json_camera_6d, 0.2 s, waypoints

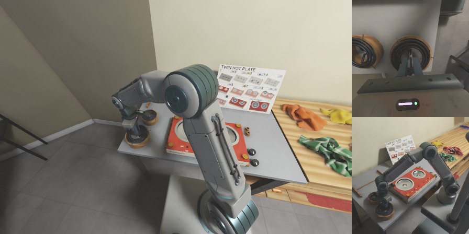R -221 74 662, 1 67 74, -12 73 -67, 15. Base. Camera 635, 0 -66 -75
{"arm": {"position": [-0.221, 0.074, 0.662], "rotation": [0.993, 0.084, -0.086, -0.120, 0.734, -0.669], "gripper": 0.015}, "base": [0.000, 0.000, 0.000]}

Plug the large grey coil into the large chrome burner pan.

{"arm": {"position": [-0.227, 0.075, 0.662], "rotation": [0.985, 0.128, -0.114, -0.171, 0.727, -0.664], "gripper": 0.015}, "base": [0.000, 0.000, 0.000]}
